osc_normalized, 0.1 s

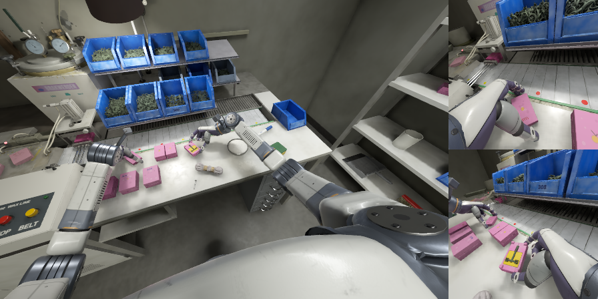R 626 -47 788, -35 66 -67, 89 45 -1, 44, tips 14 9 124, 14 91 124, 6 45 62, -10 43 56, -22 42 51. L 672 248 772, 23 -29 -93, -78 -62 0, 90, tips 15 6 125, 24 -99 125, 6 -99 125, -10 -41 66, -21 -39 60. Base. Camera 124 -24 1331, 62 -20 -76, -31 -95 0

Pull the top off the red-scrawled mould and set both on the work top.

[0.000, 0.000, 0.000, 0.000, 0.000, 0.000, 0.41, 0.000, 0.000, 0.000, 0.000, 0.000, 0.000, 0.000, 0.000, 0.000, 0.000, 0.000, 0.000, 0.000, 0.000, 0.000, 0.000, 0.000, 0.000, 0.000, 0.000, 0.000, -0.87, 0.000, 0.000, 0.000, 0.000, 0.000, 0.000, 0.000, 0.000, 0.000, 0.000, 0.000, 0.000, 0.000, 0.000, 0.000, 0.000, 0.000, 0.000]
